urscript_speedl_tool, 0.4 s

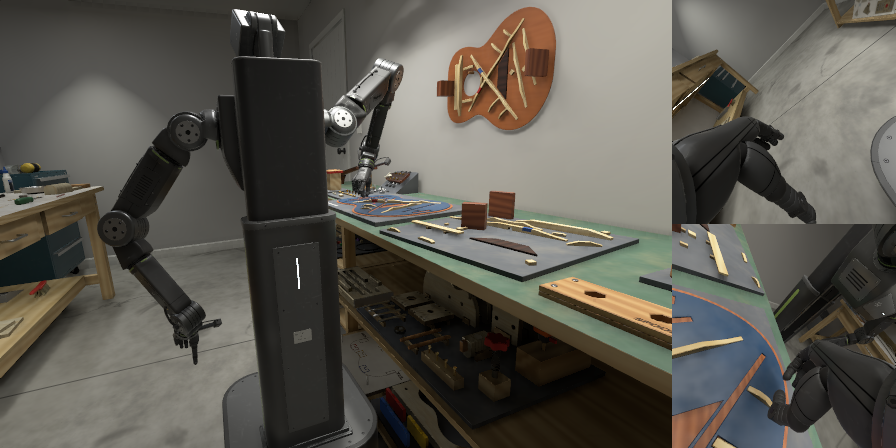R 104 186 1295, 0 100 0, -45 0 -89, 7, tips 15 25 91, 15 54 92, 5 37 62, -8 34 55, -18 33 50. L -478 599 943, -6 100 4, 53 7 -84, 81, tips 13 10 103, 18 -89 104, 3 -90 105, -11 -90 102, -24 -88 86. Base. Camera 1035, -1 22 98, 100 5 0

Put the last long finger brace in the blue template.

speedl(in_tool([0.000, -0.001, 0.001, 0.00, 0.00, 0.00]), a=5) # right
rq_move(231) # right
set_thumb([0.000, 0.000, 0.000]) # right
set_index([0.000, 0.000, 0.000]) # right
set_middle([0.000, 0.000, 0.000]) # right
set_ring([0.000, 0.000, 0.000]) # right
set_little([0.000, 0.000, 0.000]) # right
speedl(in_tool([0.000, 0.000, 0.000, 0.00, 0.00, 0.00]), a=5) # left
rq_move(0) # left
set_thumb([0.000, 0.000, 0.000]) # left
set_index([0.000, 0.000, 0.000]) # left
set_middle([0.000, 0.000, 0.000]) # left
set_ring([0.000, 0.000, 0.000]) # left
set_little([0.000, 0.000, 0.000]) # left
set_base([-0.003, 0.002, -0.032])
